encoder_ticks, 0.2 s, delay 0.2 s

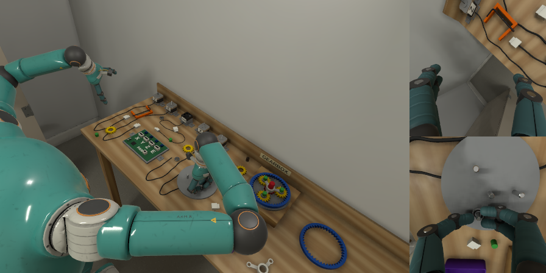R joints 96 81 -66 117 91 -85 64, 466 -251 18, 0 0 -100, 100 -9 0, 10, tips 0 -15 129, 12 12 130, -12 12 130. L joints 64 85 -13 121 -113 94 -104, 542 358 144, 53 14 -84, -71 -46 -53, 126, tips 0 75 145, 12 -74 147, -12 -74 147. Torso joints 364. Base. Camera 8 -541 782, 61 40 -68, 61 -79 9
3138,2967,1299,3380,3089,1079,2780,10,0,-15,129,12,12,130,-12,12,130,2772,3012,1903,3428,763,3119,870,126,0,75,145,12,-74,147,-12,-74,147,364,0,0,2048

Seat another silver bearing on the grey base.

3172,3006,1326,3435,3089,1071,2871,14,0,-16,129,12,15,130,-12,15,130,2770,3013,1903,3428,763,3119,870,126,0,75,145,12,-74,147,-12,-74,147,364,0,0,2048
